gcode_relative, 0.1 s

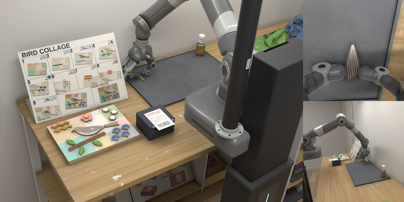R 680 -6 14, 1 9 -100, 9 99 9, 19, tips 0 -24 157, 30 119 161, 0 18 159, -30 119 162. Base. Camera -720 960 1136, 64 -48 -60, -58 -81 3

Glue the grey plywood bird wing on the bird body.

G91 G1 X0.0 Y0.1 Z6.7 A0.0 B0.0 C0.0 S3.7
M100 (index) 0.0 -2.9 2.0
M100 (ring) 0.0 -1.5 1.0
